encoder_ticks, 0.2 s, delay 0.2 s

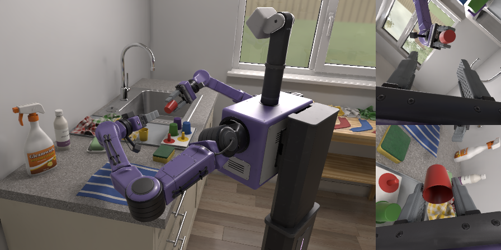R joints 64 33 128 104 83 69 -123, 491 52 1087, 3 90 -43, 28 41 87, 44. L joints 152 104 29 119 4 -68 -37, 427 232 1100, 19 -98 0, 87 17 -45, 66. Torso joints 716. Base. Camera -428 911 1555, 63 -66 -41, -71 -70 4
2776,2420,3507,3231,2997,2839,646,44,3778,3230,2376,3399,2095,1278,1623,66,716,0,0,2048

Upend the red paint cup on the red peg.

2688,2464,3527,3308,3106,2660,730,42,3779,3047,2299,3442,2252,1447,1396,66,716,0,0,2048
